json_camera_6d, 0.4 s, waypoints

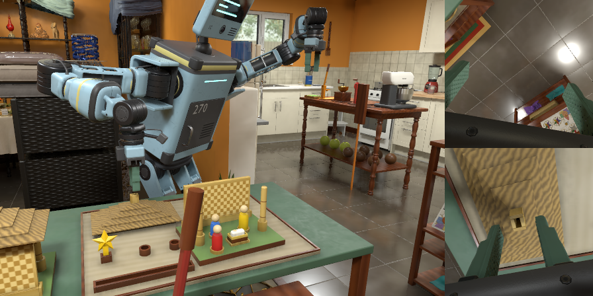R -252 104 968, 0 97 24, 38 23 -90, 39. L 378 -334 1417, -2 97 24, 52 -20 83, 110. Base. Camera 467, 2 -97 -25
{"right": {"position": [-0.252, 0.104, 0.968], "rotation": [0.924, -0.090, 0.373, 0.383, 0.227, -0.895], "gripper": 0.039}, "left": {"position": [0.378, -0.334, 1.417], "rotation": [-0.852, -0.141, 0.505, 0.524, -0.200, 0.828], "gripper": 0.110}, "base": [0.000, 0.000, 0.000]}

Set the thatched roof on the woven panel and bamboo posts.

{"right": {"position": [-0.256, 0.142, 0.978], "rotation": [0.924, -0.088, 0.373, 0.383, 0.229, -0.895], "gripper": 0.039}, "left": {"position": [0.378, -0.334, 1.417], "rotation": [-0.852, -0.141, 0.505, 0.524, -0.201, 0.828], "gripper": 0.110}, "base": [0.000, 0.000, 0.000]}
